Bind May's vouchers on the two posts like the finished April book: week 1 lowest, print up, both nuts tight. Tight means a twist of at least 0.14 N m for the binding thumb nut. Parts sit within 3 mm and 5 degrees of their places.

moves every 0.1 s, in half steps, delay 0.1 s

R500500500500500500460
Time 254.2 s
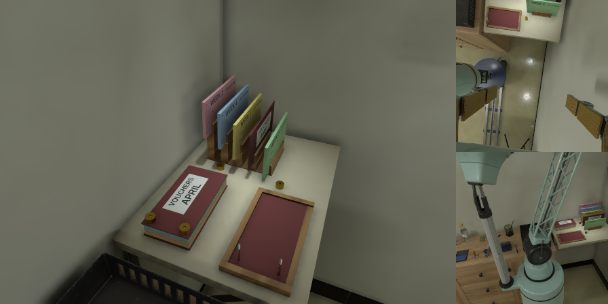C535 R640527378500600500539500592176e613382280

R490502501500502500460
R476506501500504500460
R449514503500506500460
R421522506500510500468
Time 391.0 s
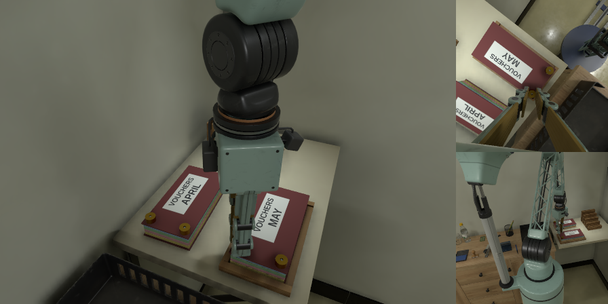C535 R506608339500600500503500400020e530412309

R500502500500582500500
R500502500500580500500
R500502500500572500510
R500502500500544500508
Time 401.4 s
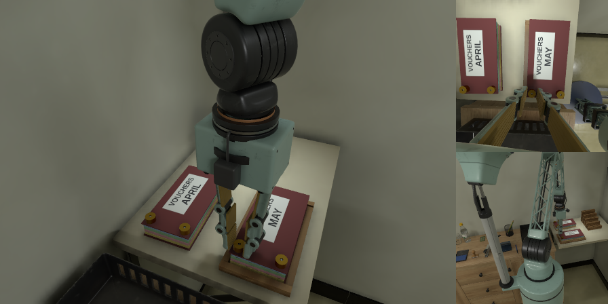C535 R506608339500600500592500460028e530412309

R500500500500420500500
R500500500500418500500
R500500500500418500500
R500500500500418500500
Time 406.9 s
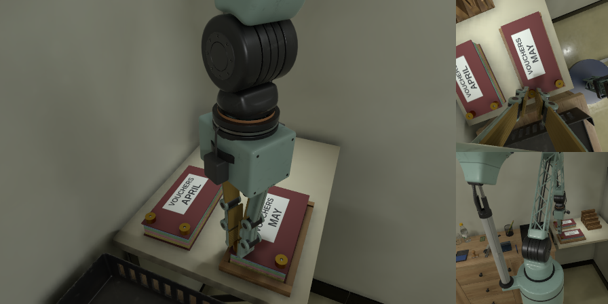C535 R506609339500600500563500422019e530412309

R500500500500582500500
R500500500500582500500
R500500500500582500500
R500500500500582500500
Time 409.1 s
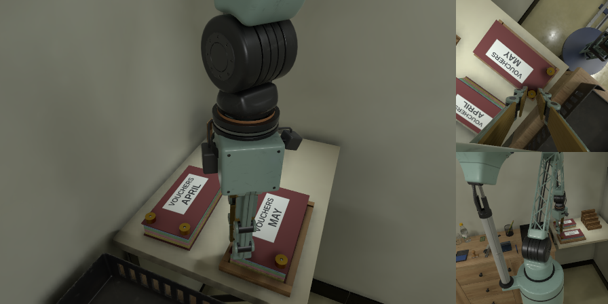C535 R507609339500600500522500403028e530412309

R499500502500418500500
R500500500500420500500
R500500500500420500500
R498500499500420500500
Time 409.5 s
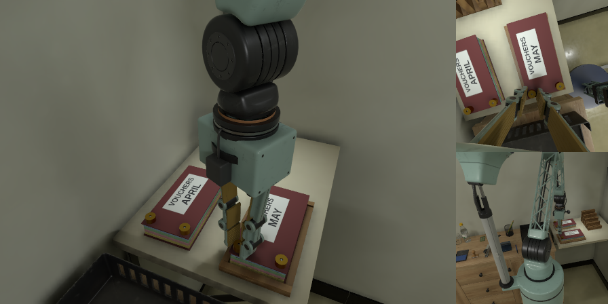C535 R506609339500600500574500433028e530412309

R500500500500418500500
R500500500500418500500
R500500500500418500500
R500500500500420500500
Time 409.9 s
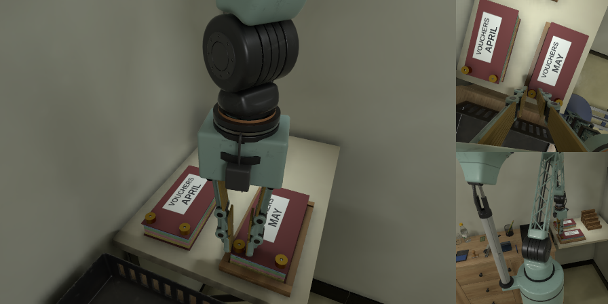C535 R506609339500600500599500488028e530412309

R500500500500420500500
R499500502500420500500
R497500501501420498500
R498500499501418498500
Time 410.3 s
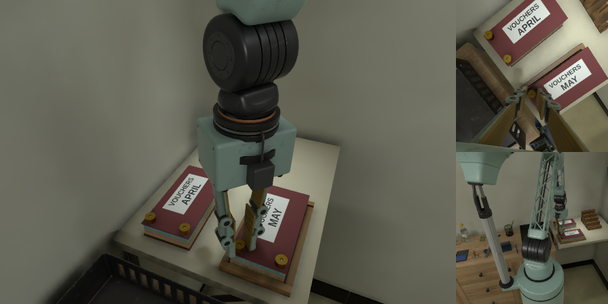C535 R506609339500600500588500547028e530412309

R498500499500418500500
R502500501500420500500
R500500500500420500500
R499500497500418500500
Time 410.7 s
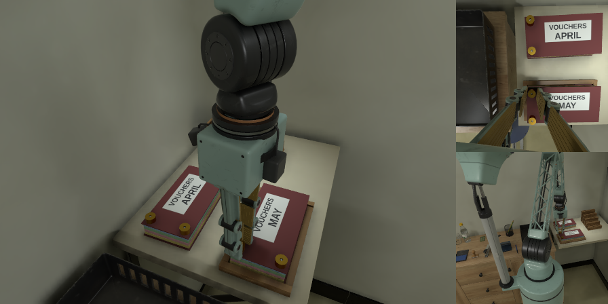C535 R506609339500600500552500585028e530412309

R500500500500420500500
R500500500500420500500
R500500500500420500500
R500500500500418500500
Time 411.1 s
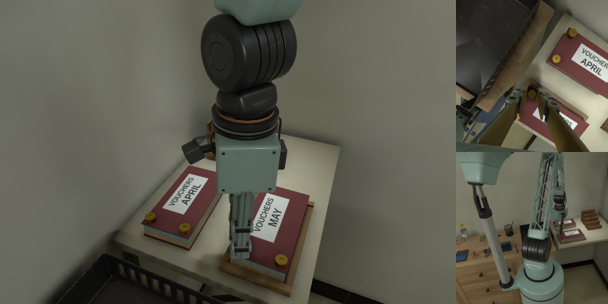C535 R506609339500600500486500599028e530412309

R500500500500418500500
R500500500500420500500
R501500498500420500500
R501500498500418500500
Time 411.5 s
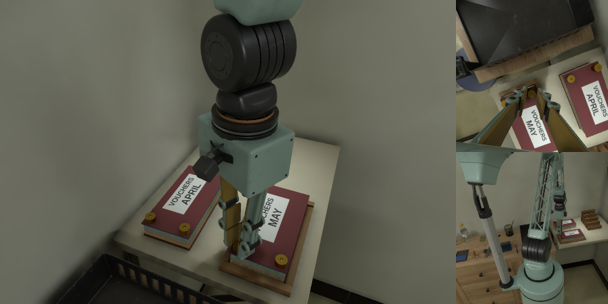C535 R506609339500600500432500574028e530412309

R500500500500418500500
R500500500500420500500
R502500501500420500500
R502500501500420500484
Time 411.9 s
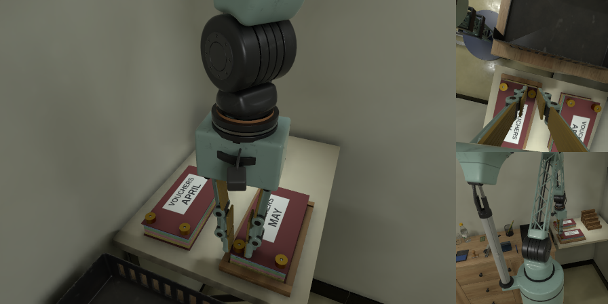C535 R506609338500600500402500521028e530412309

R500500500500440500500
R500500500500472500500
hold
hold
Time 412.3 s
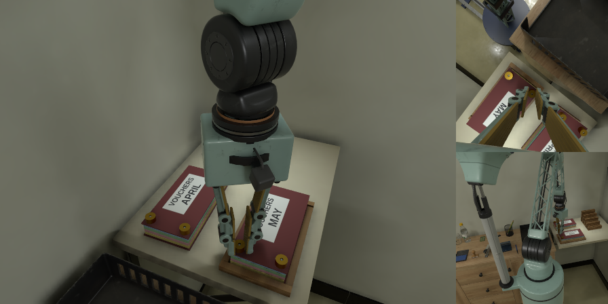C535 R506609338500600500401500486020e530412309

hold
R500500500500534500500
R500500500500568500500
R500500500500582500500
R500500500500582500500
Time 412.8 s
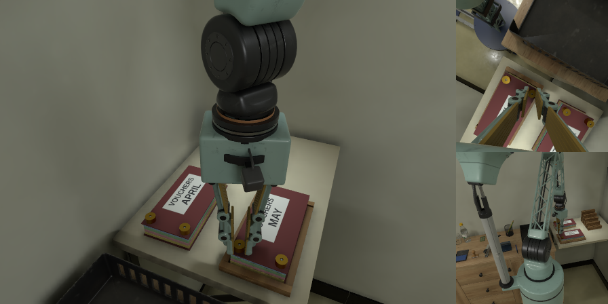C535 R506609339500600500401500511020e530412309

R500500500500580500500
R500500500500582500500
R500500500500582500500
R500500500500580500500
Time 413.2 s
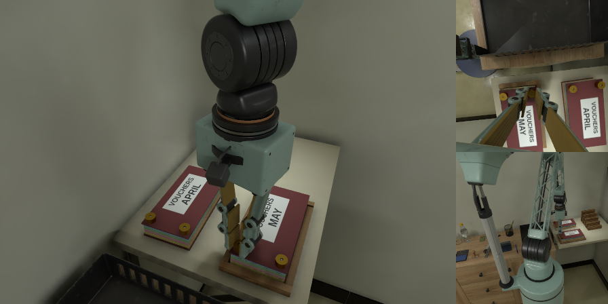C535 R506609339500600500425500566020e530412309

R500500500500580500500
R500500500500582500500
R500500500500582500500
R500500500500580500500
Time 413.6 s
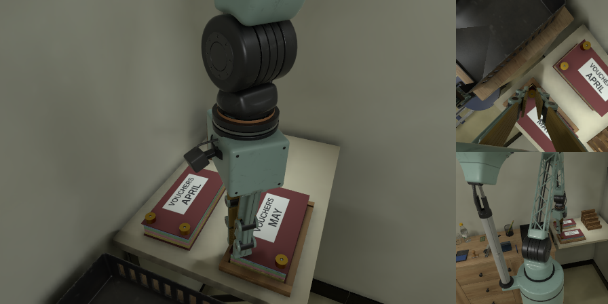C535 R506609339500600500476500597020e530412309

R500500500500580500500
R500500500500582500500
R500500500500582500500
R500500500500582500500
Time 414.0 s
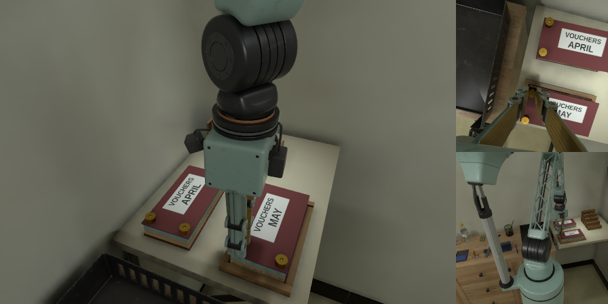C535 R506609339500600500536500593020e530412309

R500500500500580500500
R500500500500580500500
R500500500500582500500
R500500500500582500500
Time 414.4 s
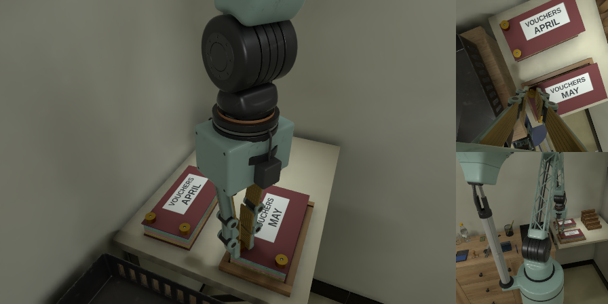C535 R506609339500600500583500556020e530412309

R500500500500580500500
R500500500500582500500
R500500500500582500500
R500500500500582500500
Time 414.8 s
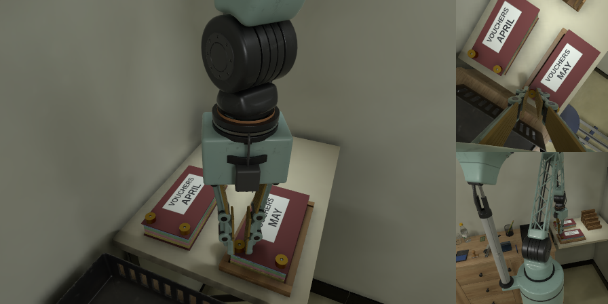C535 R506609339500600500600500498020e530412309

R500500500500580500500
R500500500500580500500
R500500500500580500500
R500500500500582500500
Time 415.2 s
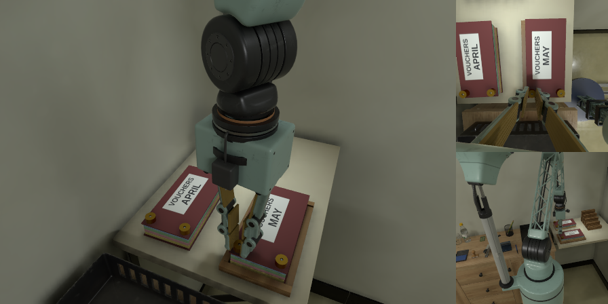C535 R506609339500600500581500441020e530412309

R500500500500582500500
R500500500500582500500
R500500500500580500500
R500500500500580500500
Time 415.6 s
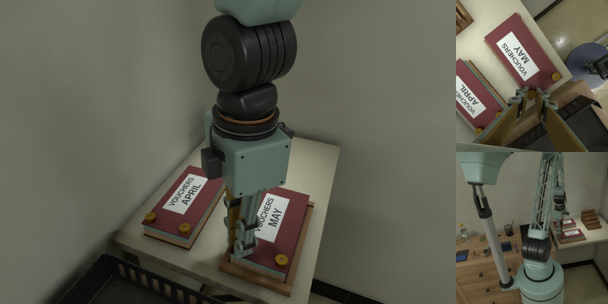C535 R506609339500600500532500405020e530412309

R500500500500582500500
R500500500500582500500
R500500500500580500500
R500500500500580500510
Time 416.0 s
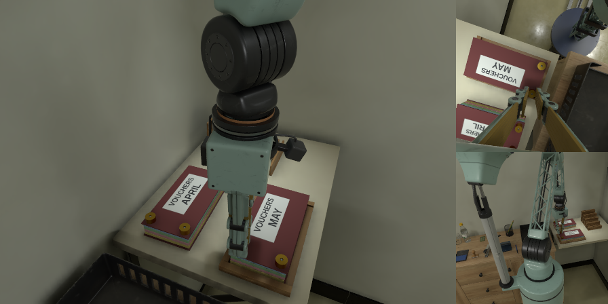C535 R506609339500600500480500402020e530412309

R500500500500560500508
R500500500500528500500
hold
hold
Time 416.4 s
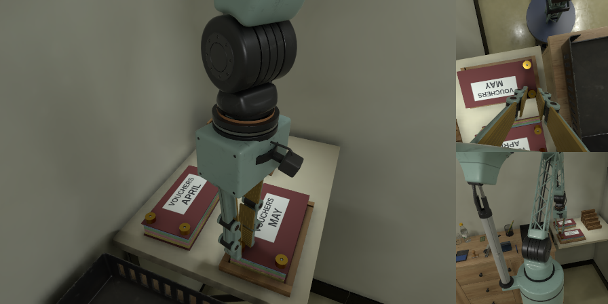C535 R506609339500600500435500424028e530412309

hold
R500500500500466500500
R500500500500432500500
R500500500500416500500
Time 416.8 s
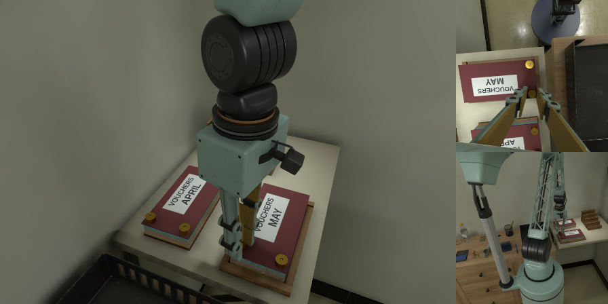C535 R506609339500600500449500414028e530412309

R500500500500416500500
R500500500500418500500
R500500500500418500500
R500500500500418500500
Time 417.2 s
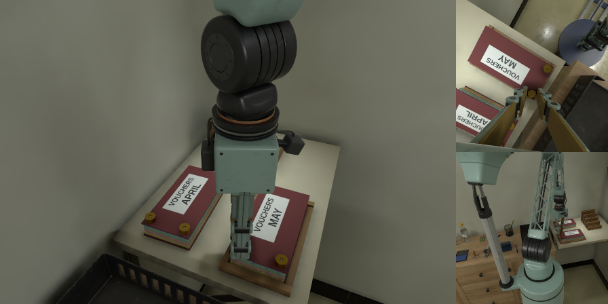C535 R506609339500600500508500400028e530412309

R502500501500418500500
R501500503500416500500
R499500502500416500500
R498500499500418500500
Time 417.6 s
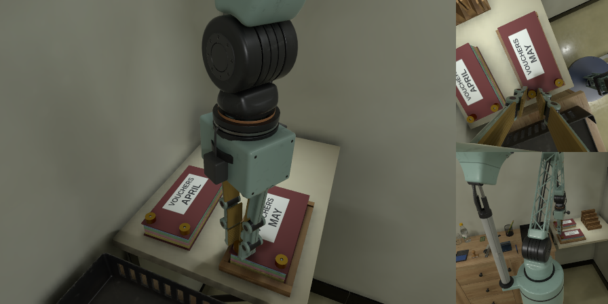C535 R506609339500600500565500424028e530412309

R500500500500418500500
R500500500500418500500
R500500500500418500500
R500500500500418500500
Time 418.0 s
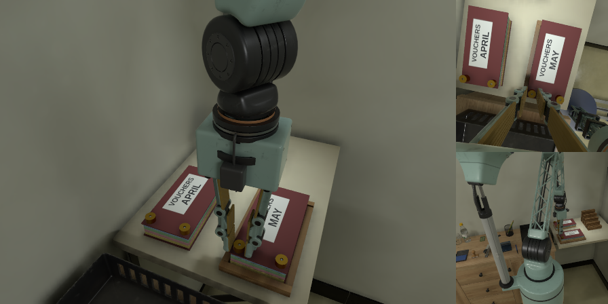C535 R506609339500600500597500476028e530412309

R500500500500418500500
R498500499500418500500
R498500499500418500500
R500500500500418500500
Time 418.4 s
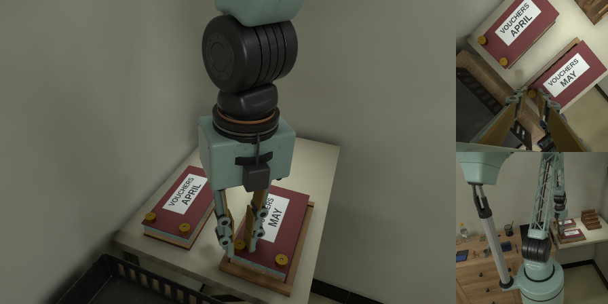C535 R506609339500600500593500537028e530412309

R500500500500418500500
R500500500500418500500
R500500500500418500500
R500500500500418500500
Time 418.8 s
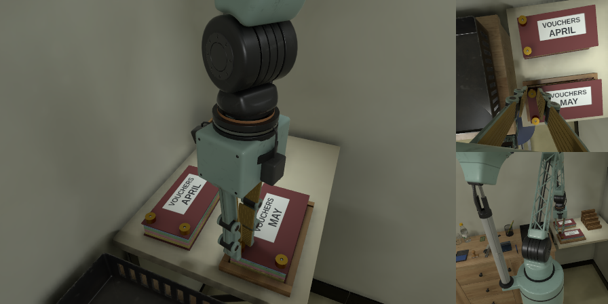C535 R506609339500600500555500584028e530412309

R500500500500418500500
R500500500500418500500
R500500500500418500500
R500500500500418500500
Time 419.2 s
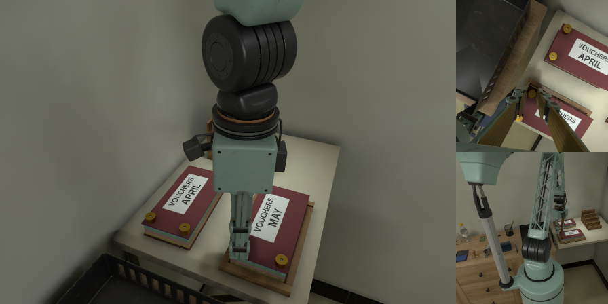C535 R506609339500600500496500600028e530412309

R500500500500418500500
R500500500502418501500
R500500500502418501500
R500498500500428500484
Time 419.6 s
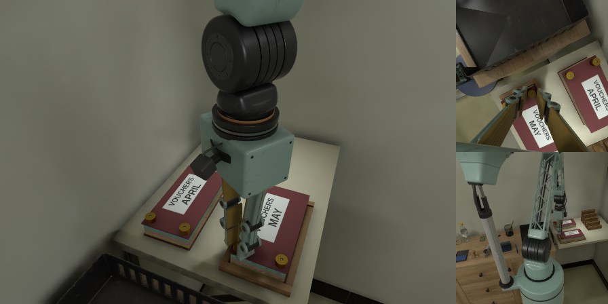C535 R506609339500600500439500579028e530412309

R500500500500458500500
hold
hold
R500500500
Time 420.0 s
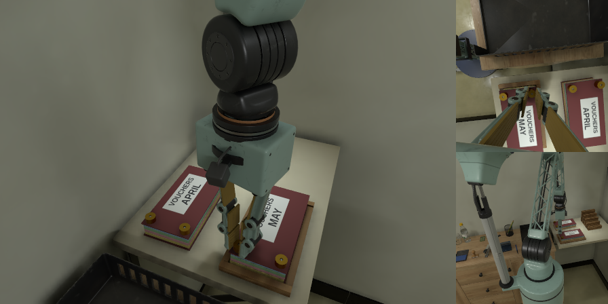C535 R506609339500600500420500560020e530412309

hold
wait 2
R500500500500534500500
R500500500500568500500
R500500500500582500500
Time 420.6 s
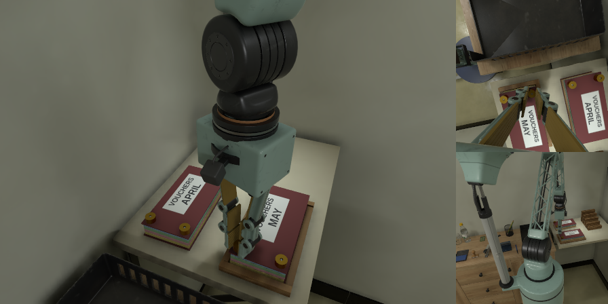C535 R506609339500600500432500573020e530412309

R500500500500582500500
R500500500500582500500
R500500500500582500500
R500500500500582500500
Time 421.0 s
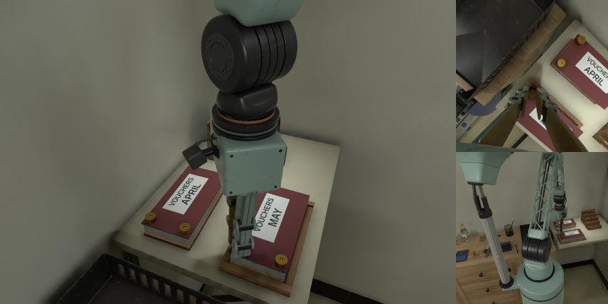C535 R506609339500600500487500599020e530412309

R500502500500584500500
R500500500500584500500
R500500500500582500500
R500500500500582500500
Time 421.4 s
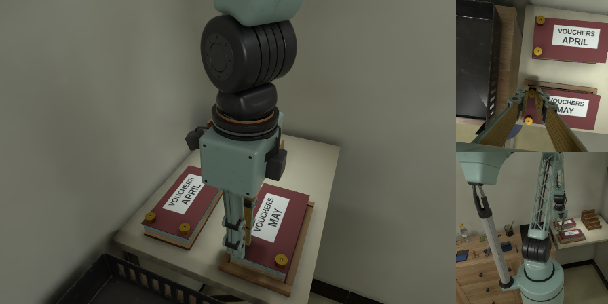C535 R506609339500600500547500588020e530412309

R500500500500582500500
R500500500500582500500
R500500500500582500500
R500500500500582500500
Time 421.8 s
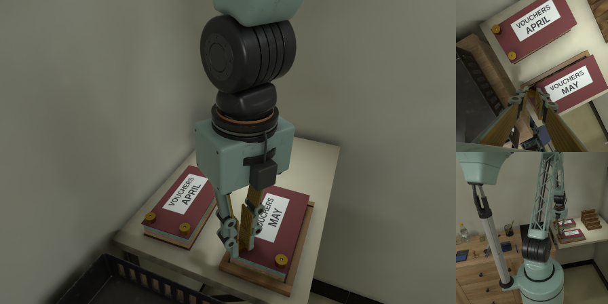C535 R506609339500600500589500545020e530412309

R500500500500582500500
R500500500500582500500
R500500500500582500500
R500500500500582500500
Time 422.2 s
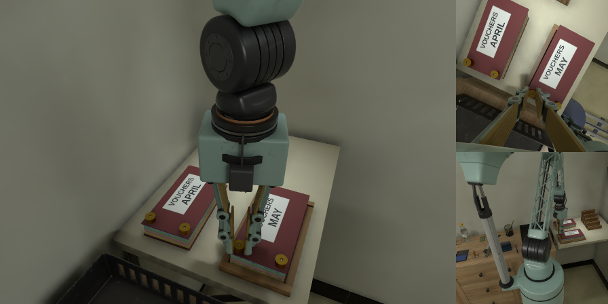C535 R506609339500600500600500493020e530412309

R500500500500582500500
R500500500500582500500
R500500500500582500500
R500500500500582500500
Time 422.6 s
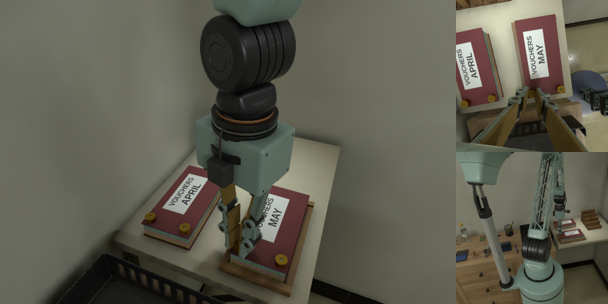C535 R506609339500600500572500430020e530412309

R501500498500582500500
R501500498500584500500
R501500498500584500500
R500500500500584500500
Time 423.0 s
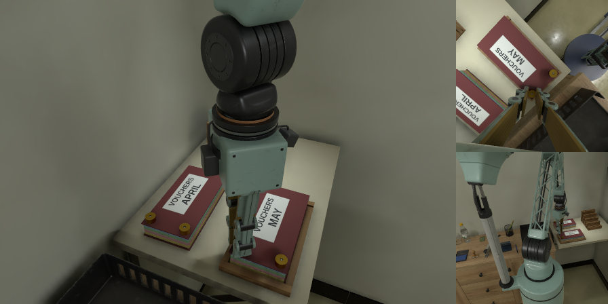C535 R506609339500600500518500402020e530412309

R500500500500578500500
R500500500500548500500
R500500500500518500500
hold
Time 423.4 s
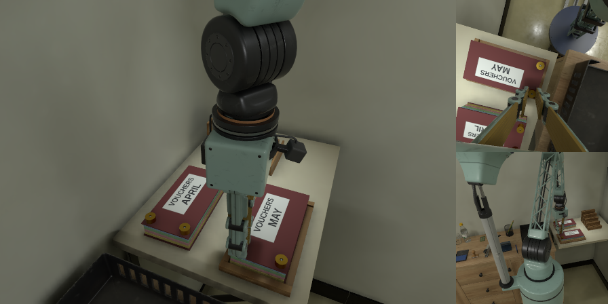C535 R506609339500600500475500403020e530412309

hold
R500500500500502500513
hold
hold
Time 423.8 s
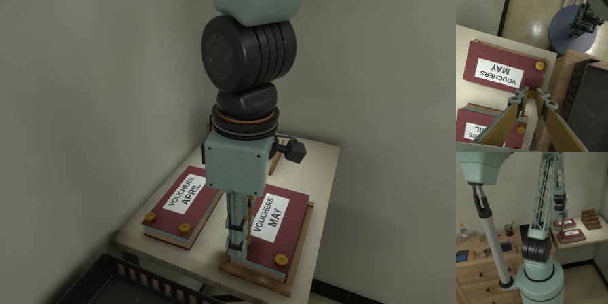C535 R506609339500600500474500404025e530412309

hold
hold
hold
R500486500
R501468498500500500540
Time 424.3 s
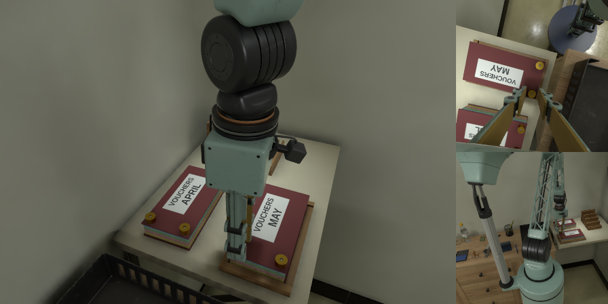C535 R506609339500600500473500404034e530412309

R508438491500500500540
R517418484500500500540
R520408482500500500540
R519412481500500500540
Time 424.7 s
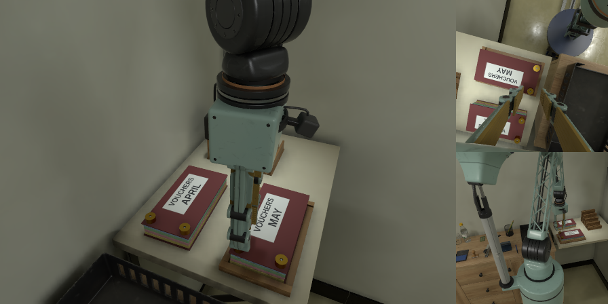C535 R509594337500600501473501404056e537404301

R514434485498500499540
R509456489498500499532
R504482498
hold
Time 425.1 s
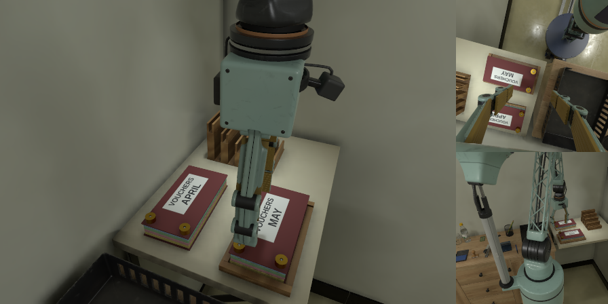C535 R511582334499600501473501404110e547394289

hold
hold
hold
hold
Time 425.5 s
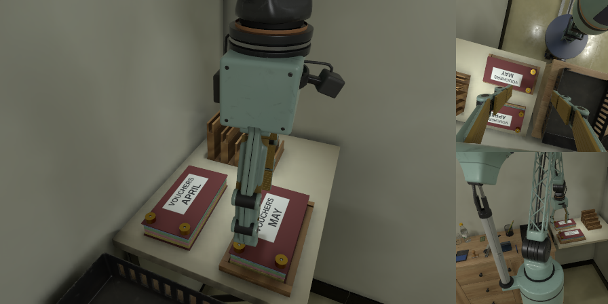C535 R511581334500600500473500404110e547393289

hold
hold
hold
hold
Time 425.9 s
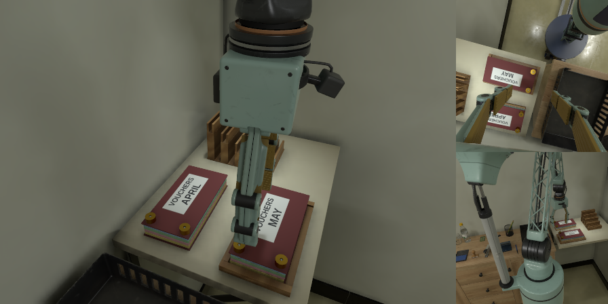C535 R511582334500600500473500404110e547393289

hold
hold
hold
hold
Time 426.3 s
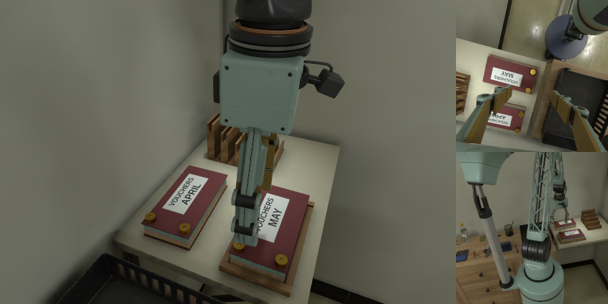C535 R511582334500600500473500404110e547393289

done
